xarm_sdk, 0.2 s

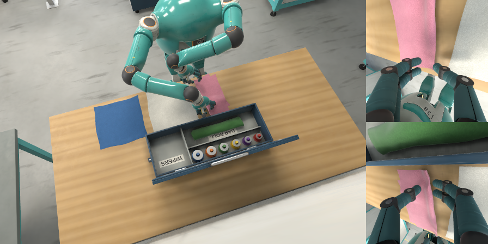R 566 -39 50, 0 41 -91, 0 -91 -41, 23, tips 0 -21 146, 12 19 146, -12 19 146. L 367 -50 50, 2 48 -88, 0 -88 -48, 23, tips 0 21 146, 12 -19 146, -12 -19 147. Base. Camera 1064 -298 1180, -38 9 -92, 27 96 -2
right.set_servo_cartesian([566.0, -38.9, 50.4, -155.7, 0.0, -0.2])
right.set_gripper_position(153)
right.move_thumb(0.0, -20.5, 145.5)
right.move_index(11.5, 19.2, 146.4)
right.move_middle(-11.5, 19.3, 146.5)
left.set_servo_cartesian([367.4, -50.1, 50.5, -151.1, -0.7, -0.4])
left.set_gripper_position(154)
left.move_thumb(0.0, 20.8, 145.7)
left.move_index(11.5, -19.2, 146.5)
left.move_middle(-11.5, -19.2, 146.8)
base.move(0.0, 0.0, 0.0)

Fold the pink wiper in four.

right.set_servo_cartesian([566.6, -32.3, 72.3, -162.5, 0.1, 0.0])
right.set_gripper_position(155)
right.move_thumb(0.0, -21.2, 145.6)
right.move_index(11.5, 20.1, 146.4)
right.move_middle(-11.5, 19.9, 146.4)
left.set_servo_cartesian([367.5, -43.6, 73.1, -157.8, -0.5, -0.4])
left.set_gripper_position(156)
left.move_thumb(0.0, 21.2, 145.5)
left.move_index(11.5, -19.9, 146.3)
left.move_middle(-11.5, -20.1, 146.8)
